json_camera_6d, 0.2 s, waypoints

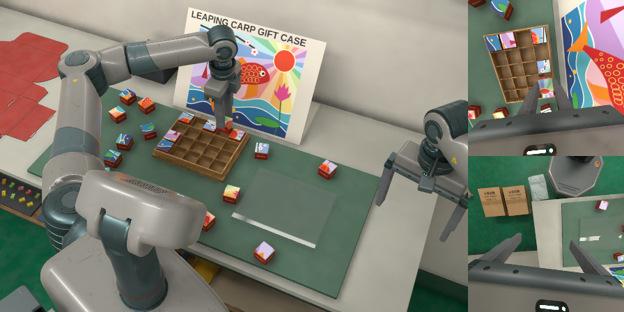R 359 121 1046, 1 66 75, -78 -46 41, 128. L -27 -104 1460, 1 66 75, 43 -68 59, 35. Base. Camera 1921, -1 -66 -75
{"right": {"position": [0.359, 0.121, 1.046], "rotation": [-0.620, 0.590, -0.516, -0.784, -0.462, 0.414], "gripper": 0.128}, "left": {"position": [-0.027, -0.104, 1.460], "rotation": [-0.903, -0.317, 0.289, 0.429, -0.683, 0.591], "gripper": 0.035}, "base": [0.000, 0.000, 0.000]}

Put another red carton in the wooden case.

{"right": {"position": [0.359, 0.121, 1.046], "rotation": [-0.620, 0.591, -0.516, -0.784, -0.462, 0.414], "gripper": 0.128}, "left": {"position": [-0.029, -0.101, 1.463], "rotation": [-0.903, -0.317, 0.289, 0.429, -0.683, 0.591], "gripper": 0.031}, "base": [0.000, 0.000, 0.000]}
